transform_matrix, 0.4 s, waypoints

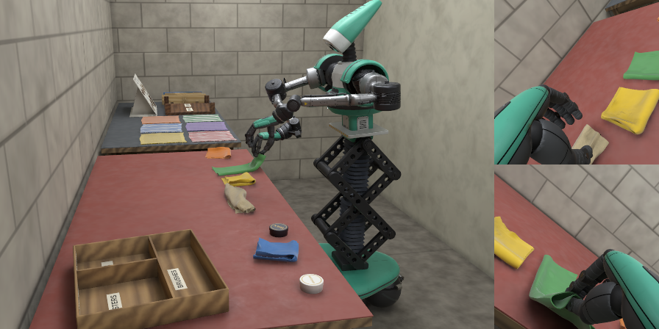R 462 49 69, 51 8 -86, 85 12 52, 0, tips 14 37 125, 22 51 126, 4 52 126, -12 47 121, -27 49 109. L 508 342 185, 16 -8 -98, -87 45 -18, 40, tips 15 -20 124, 21 -74 125, 4 -75 125, -13 -75 122, -28 -77 109. Base. Camera 847 2155 641, -15 -95 -28, -99 16 0
right matrix: -0.145 0.848 0.510 0.462 0.989 0.123 0.078 0.049 0.004 0.516 -0.857 0.069; gripper: 0.000; thumb: 0.014 0.037 0.125; index: 0.022 0.051 0.126; middle: 0.004 0.052 0.126; ring: -0.012 0.047 0.121; little: -0.027 0.049 0.109
left matrix: -0.458 -0.874 0.161 0.508 -0.889 0.451 -0.079 0.342 -0.004 -0.180 -0.984 0.185; gripper: 0.040; thumb: 0.015 -0.020 0.124; index: 0.021 -0.074 0.125; middle: 0.004 -0.075 0.125; ring: -0.013 -0.075 0.122; little: -0.028 -0.077 0.109
base: 0.000 0.000 0.000

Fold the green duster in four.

right matrix: -0.145 0.917 0.371 0.494 0.989 0.133 0.058 0.054 0.003 0.376 -0.927 0.088; gripper: 0.001; thumb: 0.018 0.066 0.112; index: 0.019 0.033 0.118; middle: 0.005 0.043 0.122; little: -0.028 0.049 0.109
left gripper: 0.039; index: 0.021 -0.075 0.125
